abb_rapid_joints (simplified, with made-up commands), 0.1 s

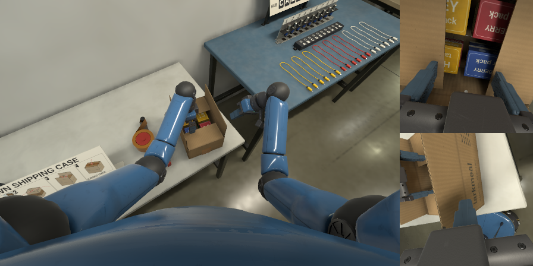R joints 7 17 95 36 -105 -12, 554 -149 973, 12 55 -83, 32 -81 -49, 0. L joints -19 26 75 0 -100 -51, 566 54 899, 1 0 -100, -94 -34 -1, 94. Torso joints 746. Base. Head 0 61. Camera 95 0 1654, 48 0 -88, 0 -100 0
T_ROB_R: MoveAbsJ [7.2,17.0,94.8,35.6,-105.1,-12.0], v10, fine, tool0;
T_ROB_R: g_MoveTo 0.0;
T_ROB_L: MoveAbsJ [-18.5,26.0,74.6,-0.2,-100.3,-51.3], v10, fine, tool0;
T_ROB_L: g_MoveTo 93.7;
Set_torso [746.0];
Set_base [0.0,0.0,0.0];
Set_head [0.0,61.4];

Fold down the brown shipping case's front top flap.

T_ROB_R: MoveAbsJ [4.6,24.9,82.3,36.2,-101.3,-11.7], v500, fine, tool0;
T_ROB_L: MoveAbsJ [-18.5,26.1,74.0,-0.1,-100.1,-51.4], v30, fine, tool0;
Set_base [0.0,0.1,0.0];
Set_head [0.1,61.3];
